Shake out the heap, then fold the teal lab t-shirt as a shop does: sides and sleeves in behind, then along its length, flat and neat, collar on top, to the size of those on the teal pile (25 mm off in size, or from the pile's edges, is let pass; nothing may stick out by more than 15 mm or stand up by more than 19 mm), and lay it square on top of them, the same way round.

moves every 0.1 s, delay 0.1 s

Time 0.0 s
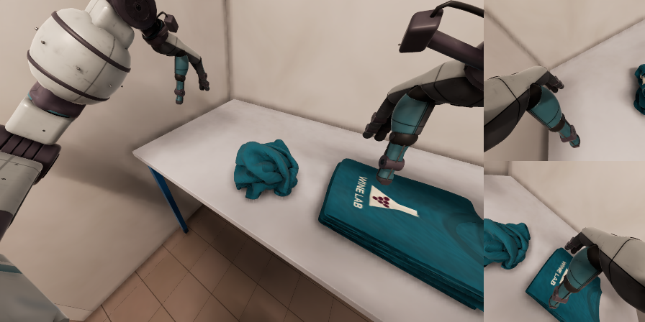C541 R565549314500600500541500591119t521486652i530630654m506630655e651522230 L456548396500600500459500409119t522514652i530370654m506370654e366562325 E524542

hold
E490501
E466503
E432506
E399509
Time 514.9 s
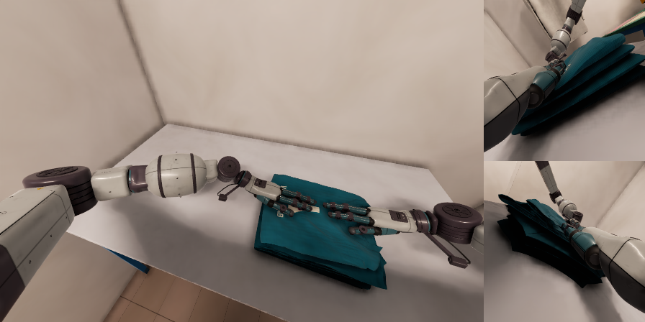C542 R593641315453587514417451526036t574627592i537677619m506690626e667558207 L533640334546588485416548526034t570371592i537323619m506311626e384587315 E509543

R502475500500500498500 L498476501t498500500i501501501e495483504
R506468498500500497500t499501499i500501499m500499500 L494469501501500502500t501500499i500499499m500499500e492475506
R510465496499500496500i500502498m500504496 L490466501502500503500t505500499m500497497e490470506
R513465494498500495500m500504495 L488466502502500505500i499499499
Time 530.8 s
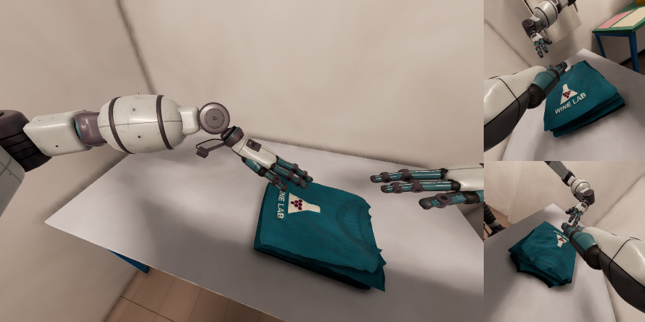C543 R612591307482598506406481529035t574628591i538677620m506689625e667535190 L518603334523597492407524529035t573372592i538323620m507311626e374551319 E509543

L521531495498500493500e509527502
L521532495498500493500e509528501
L520532495498500493500e510530500
L519532496499500493500e511531499
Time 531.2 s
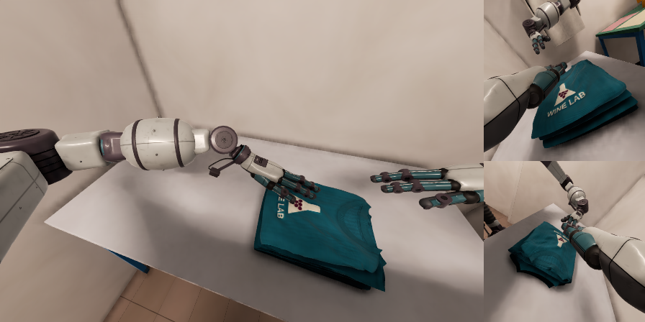C543 R612591307482598506406481529035t574628591i538677620m506689625e667535190 L527616332532594489410534528035t573372592i538323620m507311626e378562320 E509543

L518532496499499494500e511531498
L515531496499499495500e510528497
L511529497499500496500e510524497
L507523498
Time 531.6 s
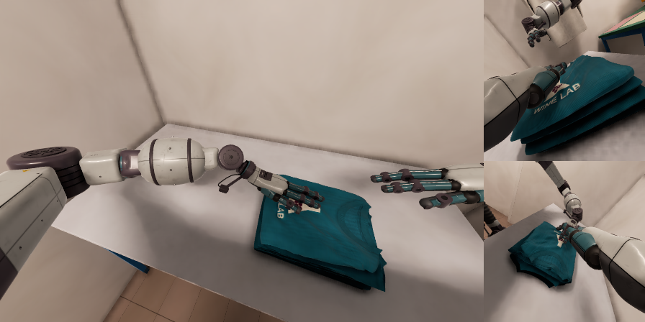C543 R612591306482598506406481529035t574628591i538677620m506689625e667535190 L534629330539591487413541527035t573372592i538323620m507311626e383574320 E509543

L503517500
L501509499
hold
L500500500
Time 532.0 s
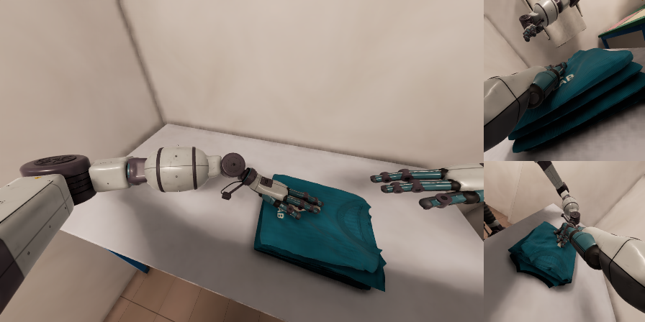C543 R612591307482598506406481529035t574628591i538677620m506689625e667535190 L536635330540591487413542527035t573372592i538323620m507311626e385580319 E509543

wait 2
L500501500
L500502500
L500503500
hold
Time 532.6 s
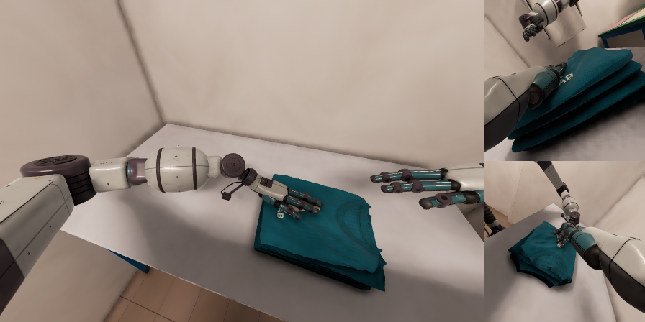C543 R612591307482598506406481529035t574628591i538677620m506689625e667535190 L536636330540591487413542527035t573372592i538323620m507311626e385580319 E509543

L499502500
L499503500
L500503500
L500503500
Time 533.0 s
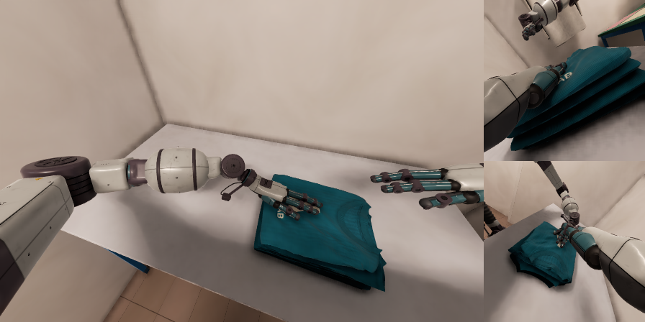C543 R612591307482598506406481529035t574628591i538677620m506689625e667535190 L535637330540591487413542527035t573372592i538323620m507311626e385581318 E509543

L500502500
L500503500
L500502500
L500502500
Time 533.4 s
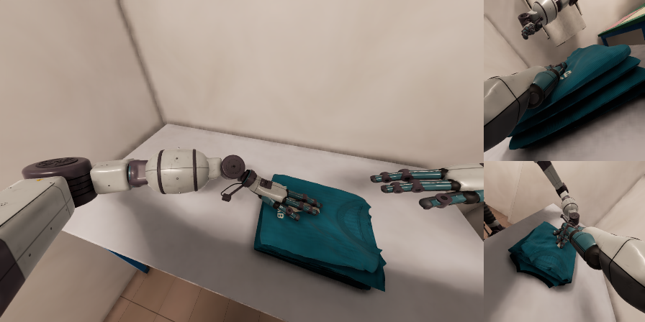C543 R612591307482598506406481529035t574628591i538677620m506689625e667535190 L535638330540591487413542527035t573372592i538323620m507311626e385582318 E509543

L500501500
L500501500
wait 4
Lm499500500
L499501500
L499502500
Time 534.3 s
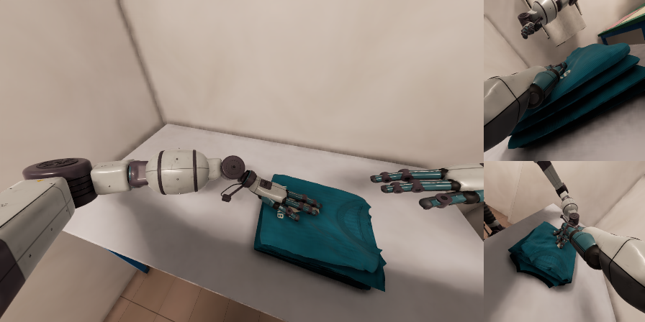C543 R612591307482598506406481529035t574628591i538677620m506689625e667535190 L535638330540591487413542527035t573372592i538323620m506311626e385582318 E509543

L498503501
L498502501
L497502501m500500501
L497502501
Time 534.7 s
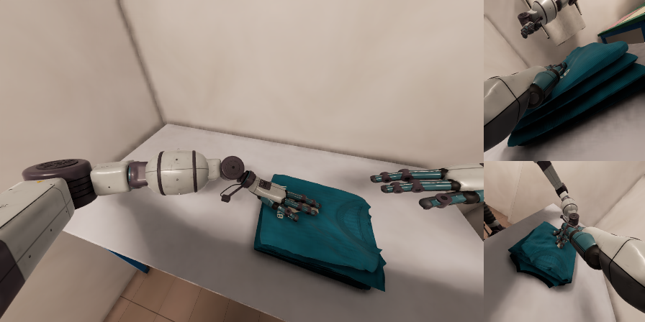C543 R612591307482598506406481529035t574628591i538677620m506689625e667535190 L535639330540591487414542527036t573372592i538322619m506310625e385583317 E509543

L496502501m501501502
L496501501
L496501501i499501500
L496502502
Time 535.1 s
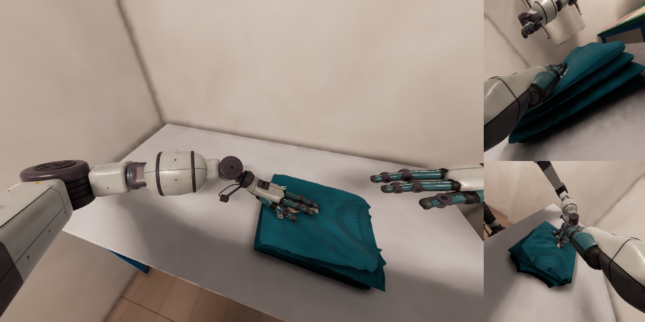C543 R612591307482598506406481529035t574628591i538677620m506689625e667535190 L533639331540591487414542527036t573372592i538322619m506309624e384583317 E509543

hold
L497502501i500501501
Lt499500500
L498502501m499503502
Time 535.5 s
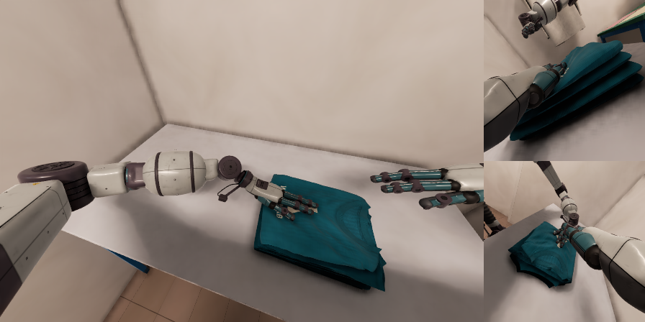C543 R612591307482598506406481529035t574628591i538677620m506689625e667535190 L532639331540591487414543527036t573372592i537322618m507309624e383583316 E509543

hold
Li500502502m499504503
Lm499504504
Li501502502
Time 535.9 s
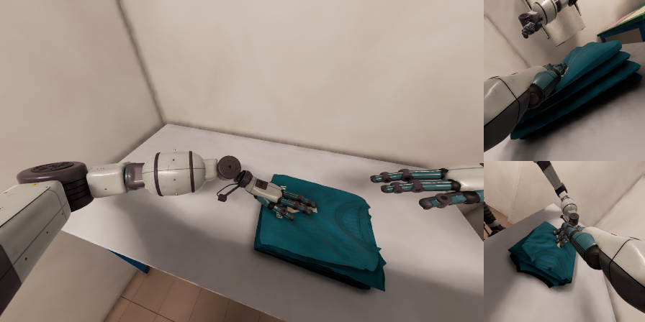C543 R612591307482598506406481529035t574628591i538677620m506689625e667535190 L532639331541590487414543527035t572372592i537323619m506310624e383583316 E509543

Li501501502
Lt501500500m499504504
Lm499504505
hold
L499502500
